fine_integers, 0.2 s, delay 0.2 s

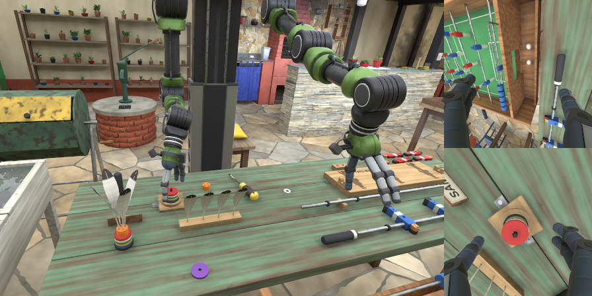R 464 -255 69, 0 0 -100, -89 45 0, 109, tips 0 -64 146, 12 63 147, -12 62 147. L 803 189 237, 41 10 -91, -91 13 -40, 126, tips 0 75 145, 12 -74 147, -12 -74 147. Base. Camera 1215 -296 571, -87 24 -42, 24 97 6
46359,-25500,6940,-16494,26718,-46,10927,0,-6403,14601,1152,6262,14705,-1151,6205,14713,80299,18940,23691,-18358,20409,-2916,12610,0,7518,14543,1152,-7407,14653,-1152,-7408,14653,0,0,0

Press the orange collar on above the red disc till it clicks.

42493,-18300,7606,-16450,26763,-53,7589,0,-4594,14552,1151,4439,14653,-1152,4410,14661,80274,18955,23707,-18355,20408,-2914,12610,0,7519,14542,1152,-7410,14652,-1151,-7410,14652,12,9,2
